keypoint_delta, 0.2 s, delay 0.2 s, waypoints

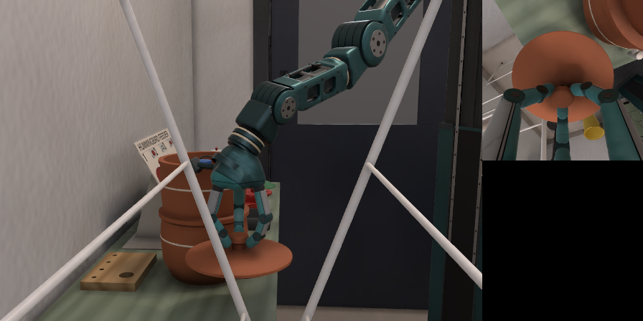R -6 276 830, 0 100 0, 87 0 49, 29, tips 0 -23 152, 20 11 152, -20 11 152. Base. Camera 418, 0 17 99, 100 1 0

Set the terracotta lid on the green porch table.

R500532500513501507488501493t500522489i476485485m525484484 B500500500
